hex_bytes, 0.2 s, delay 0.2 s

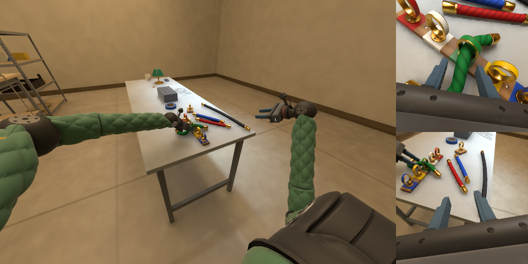R 354 338 690, -59 40 70, 63 -31 71, 44. L -64 497 790, 45 64 62, 81 0 -58, 52. Camera 544, 0 56 83, 100 0 0

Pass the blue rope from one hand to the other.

86C8A4A2392D72D88B99C8EB805642800800800875
